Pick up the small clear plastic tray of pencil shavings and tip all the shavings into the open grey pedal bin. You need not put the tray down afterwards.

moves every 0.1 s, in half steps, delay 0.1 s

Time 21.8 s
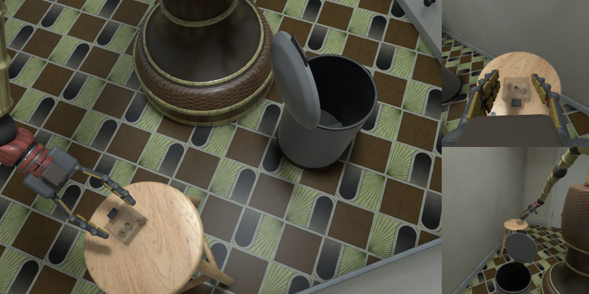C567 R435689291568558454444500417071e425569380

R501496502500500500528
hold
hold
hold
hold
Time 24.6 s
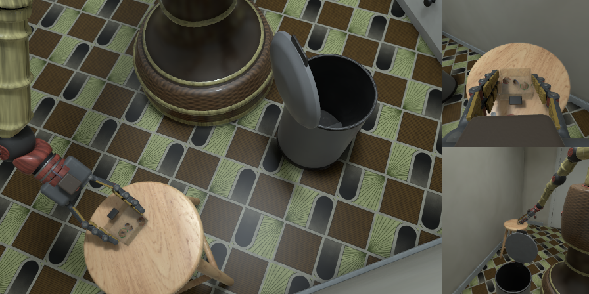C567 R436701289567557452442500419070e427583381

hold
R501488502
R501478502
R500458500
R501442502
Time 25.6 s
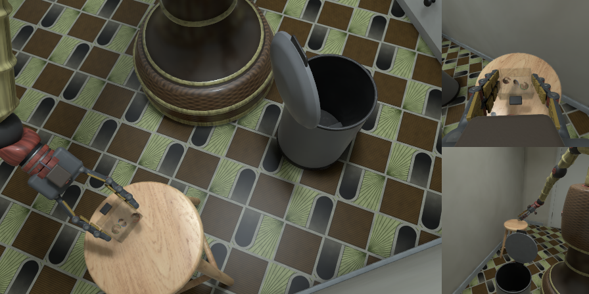C567 R436689289566557452441500419070e426568380

R501496502
hold
hold
R511492502
R527490503
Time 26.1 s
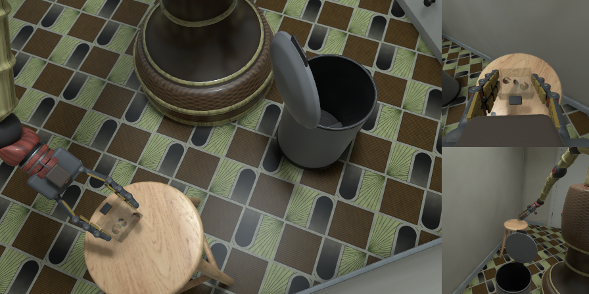C567 R436689290567557452442500419070e426568380

R551482505500498500500
R570474504500496500500
R589466505500494500500
R601462507500490500500
R608456509500486500500
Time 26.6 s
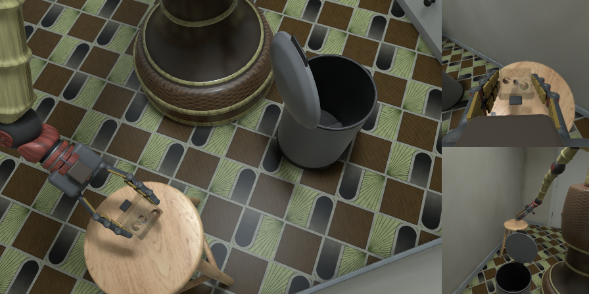C567 R450685290568557454444500417070e433560377

R608454509500482500500
R606452510500480500500
R607450512501476502500
R605448512501472504500
R605448512502470506500
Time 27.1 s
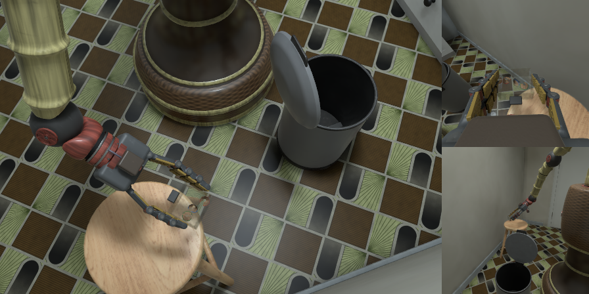C567 R478674293573559465457500410070e447546374

R604448515503468508500
R604450517503464509500
R603452519504462511500
R603454524503462514500
R601458526502464516500
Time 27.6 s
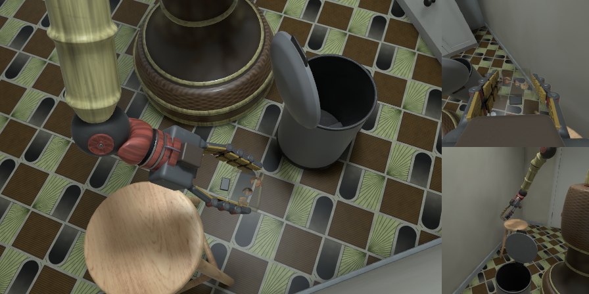C567 R508661298574566491488500401070e467530369

R599462532501464519500
R593468534499464522500
R588474536498466522500
R585480541498468522500
R582486544496468523500
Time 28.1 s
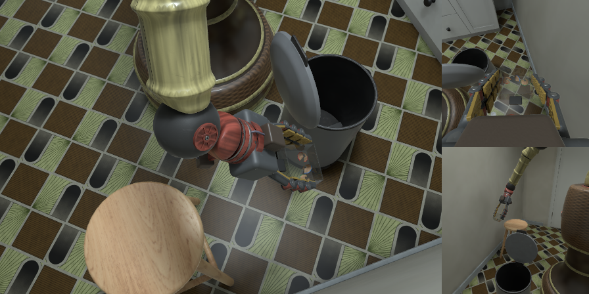C567 R531654306562578510517500401070e483521369

R578492548494468524500
R573500554491468522500
R570508557491468521500
R565514559491468521500
R558520559489468521500
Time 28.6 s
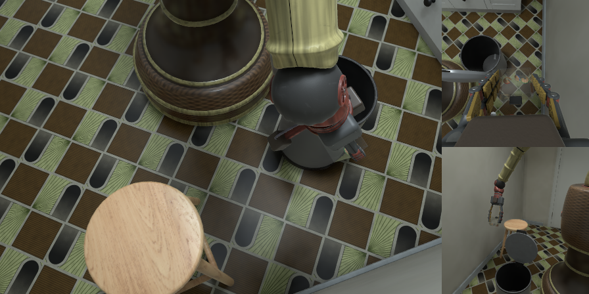C567 R553654321537591519547500412070e507513375

R555524561487468522500
R549530563486468520500
R543534565485468518500
R537538565485468516500
R534540562482468515500
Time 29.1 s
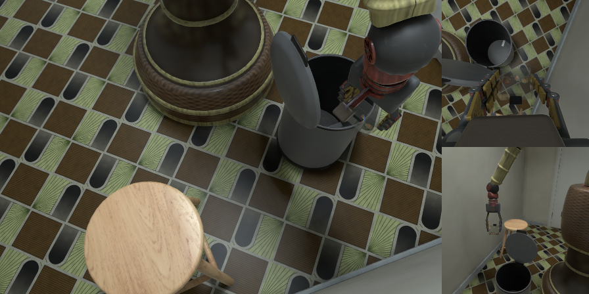C567 R566663337515598515570500429070e524513384

R529542562480468516500
R527542561480468516500
R525542561480470514500
R520542559479470512500
R516540556478468510500
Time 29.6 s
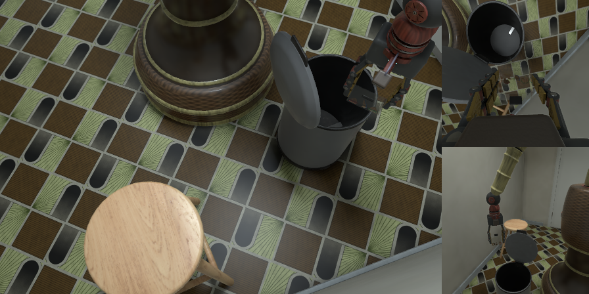C567 R573674351500600501586501449070e536516394

R515540552477468508500
R514538550477468506500
R511536547475468507500
R506532545475470507500
R505528541472472506500
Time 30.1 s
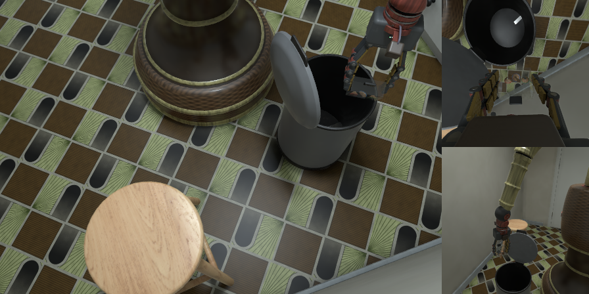C567 R577685365495598479597500476070e543524409

R502524535472472504500
R502518529471472502500
R499510522470472500500e486538554
R499504515468474499500e500526540
R499500513467474497500e508524533
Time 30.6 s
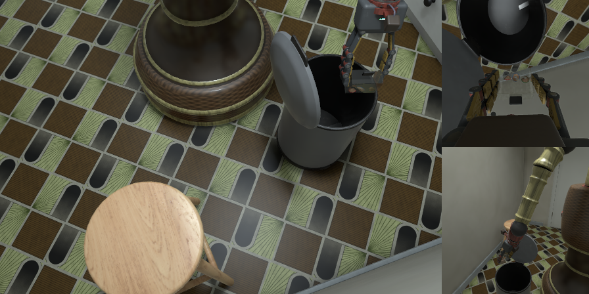C567 R578692374501588453600501503070e537537430

R496498512466476495500e509528531
R497496510466478494500e516528526
R497498510464480494500
R495498508463482492500e522546524
R495496508462484490500
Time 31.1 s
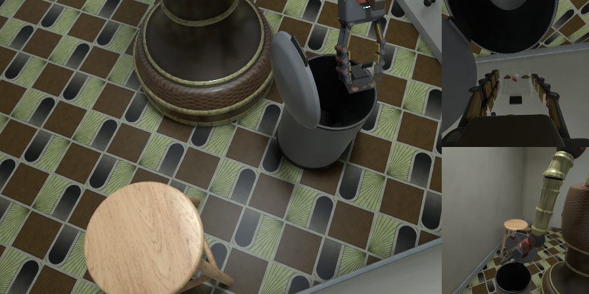C567 R578693377515572432598501522070e538543436

R495498510462486489500
R493500511462490489500
R492500507466494489500
R496500506471496490500
R496500506478498493500
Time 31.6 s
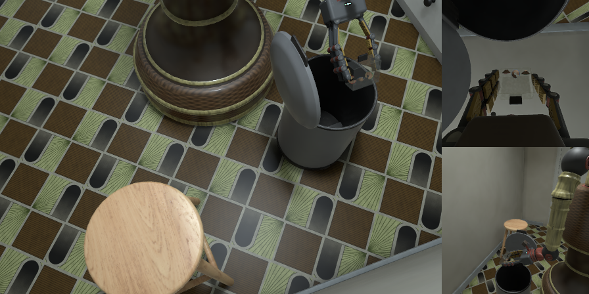C567 R577693379529545415595500532070e539559443

R495500504486500497500
R498496501
hold
R500496500499500498500
R498496501
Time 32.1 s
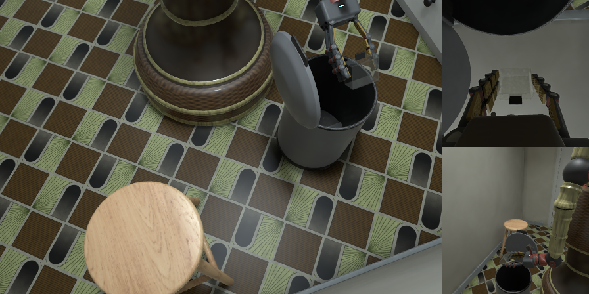C567 R577694380531534411595500533070e539567446

hold
hold
hold
R497498499
Re561494480
Re561494480
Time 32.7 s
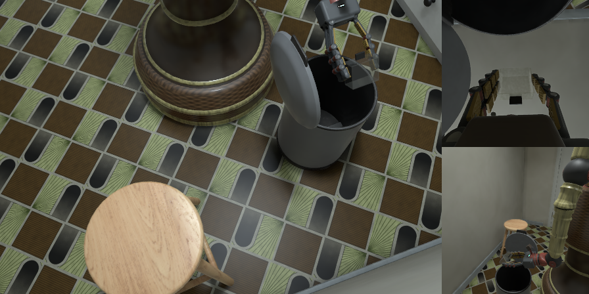C567 R576694380531534411595500533070e539567446

R498496501
Re562492483
Re562492483
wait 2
R498492501503500501500
R498488501508500504500
R498482501515500505500
R499478503522500507500
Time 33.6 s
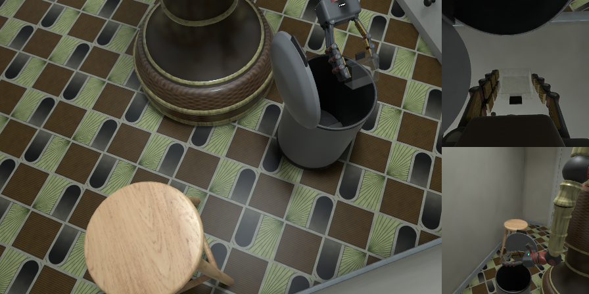C567 R576693380530538413594501533070e539564445

R501468502529500509500
R498462501534500511500
R496460501536500512500
R497462503536502512500
R499464503532502512500
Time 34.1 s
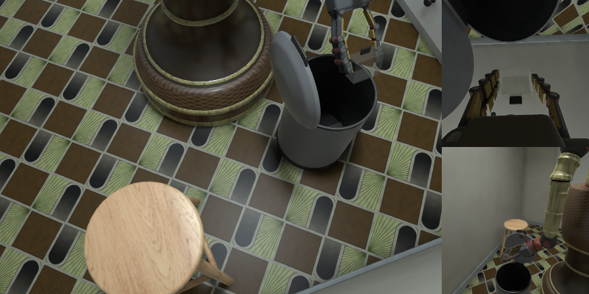C567 R576684380525566429594500533070e539536438

R499470503527500509500
R499478503517500506500
R498486501510500503500
R498492501505500502500
hold
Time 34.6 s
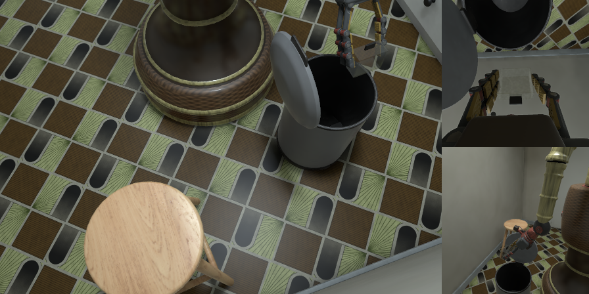C567 R576680381521576439594500533070e537526434

hold
hold
hold
hold
hold
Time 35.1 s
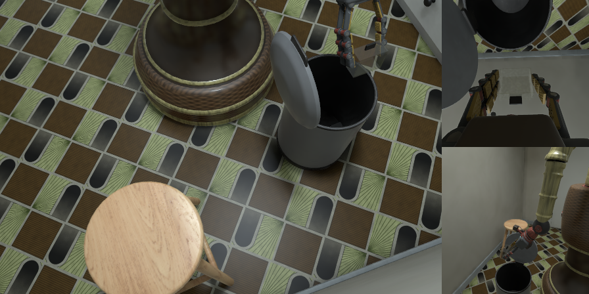C567 R576680380521577439594500533070e538525434

hold
hold
hold
hold
hold
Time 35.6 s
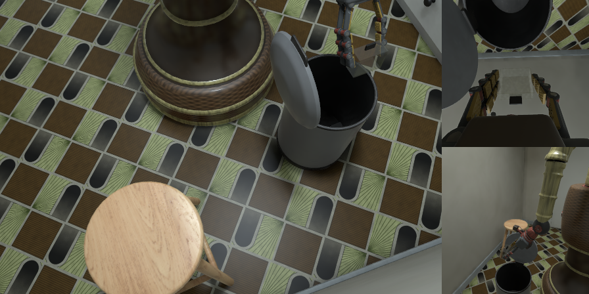C567 R576680380521577439594500533070e538525434

done
